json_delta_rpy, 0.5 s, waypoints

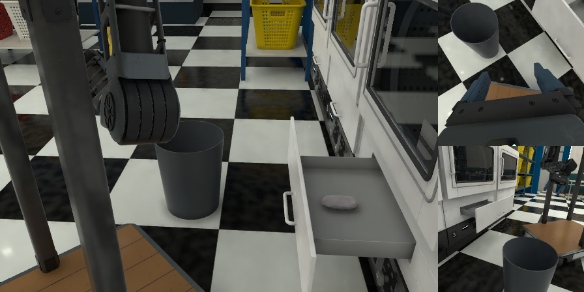R 398 124 573, 62 6 -78, 33 -93 19, 94. Camera -76 -755 1030, 55 68 -49, 77 -64 -2

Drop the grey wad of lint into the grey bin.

{"arm": {"position": {"x": 133.5, "y": -149.0, "z": -28.4}, "rotation": {"roll": 4.5, "pitch": 4.1, "yaw": -26.4}}}
